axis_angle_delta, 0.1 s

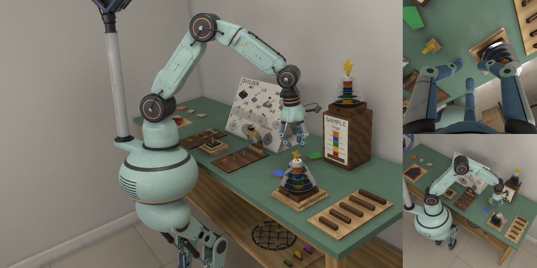R 199 -500 156, -1 -8 -100, -98 -20 3, 35, tips 0 -26 146, 22 13 146, -23 13 146. Base. Camera -850 -1127 742, 63 68 -39, 68 -71 -15

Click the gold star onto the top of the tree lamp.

position: 4.8 3.0 -2.1; rotation: -0.20 -0.04 -0.98 12.8; gripper: 3.6; thumb: 0.0 0.0 0.0; index: 0.0 0.0 0.0; middle: 0.0 0.0 0.0
base: 0.0 0.0 0.0
